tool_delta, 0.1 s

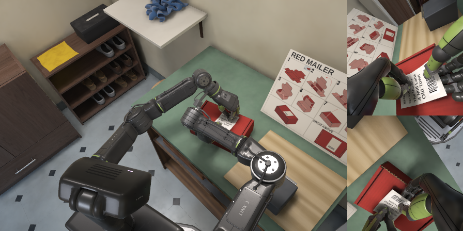R 29 916 605, 54 50 68, -26 86 -44, 11, tips 15 35 124, 21 61 125, 4 61 125, -12 60 122, -27 61 109. L 77 934 664, 3 100 -1, -91 3 41, 0, tips 14 -47 123, 21 -51 126, 5 -50 125, -13 -51 121, -28 -53 109. Base. Camera 1025, -14 79 60, 99 17 0

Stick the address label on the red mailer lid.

R500500500500500500503t500498501i500502501m500500500r500502500l499503500 L502502507499501500500t501491495i500507497m498502499r500500500l500500500 B500500500
